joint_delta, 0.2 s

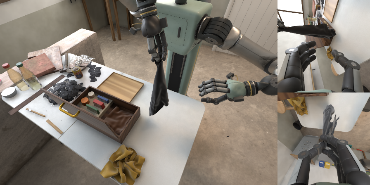R joints 131 7 -87 88 -70 33 -9, 470 149 388, 15 41 -90, -95 -20 -25, 0, tips 0 -4 144, 23 0 145, 0 12 149, -23 0 145. L joints 142 122 -114 125 -69 40 58, 396 348 236, 47 -80 -37, -18 32 -93, 44, tips 0 31 145, 23 -30 146, 0 -30 147, -23 -29 147. Torso joints 585. Base. Camera 885 418 729, -49 -46 -74, -64 77 -4

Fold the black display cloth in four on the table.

R500500500500500500500501t500508496i500500500m500489495r500501500 L500500500500500500500501t500501500i500501500m500501500r500500500
